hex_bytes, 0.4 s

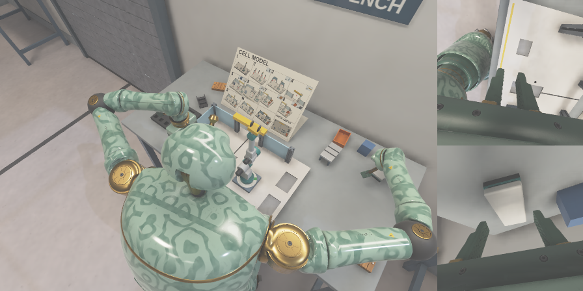R 625 878 475, 49 81 30, -53 0 85, 72. L -179 753 555, 0 100 0, 65 0 76, 20. Base. Camera 909, -6 82 57, 100 7 0

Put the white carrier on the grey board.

80E8128AD7D77E67D757A800800800800800800D0F800800800
